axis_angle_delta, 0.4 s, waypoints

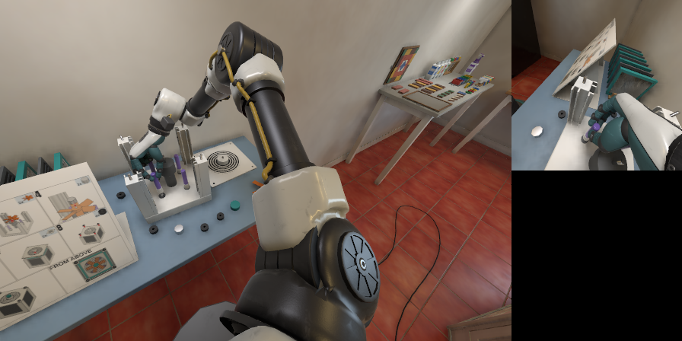R 512 -336 142, -26 15 -95, 62 78 -4, 6, tips 15 34 124, 24 53 125, 6 58 125, -10 43 56, -22 42 51. Base. Head -64 42. Camera 77 -80 610, 26 -66 -70, -89 -44 9

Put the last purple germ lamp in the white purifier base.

position: -0.2 -0.1 -0.8; rotation: -0.54 -0.84 0.00 2.3; gripper: 0.0; thumb: 0.0 0.9 -0.3; index: -0.1 -0.3 -0.1; middle: 0.0 -0.7 -0.3; ring: 0.0 -0.1 0.0; little: 0.1 -0.1 0.1
base: 0.0 0.0 -0.1
head: 0.1 0.0
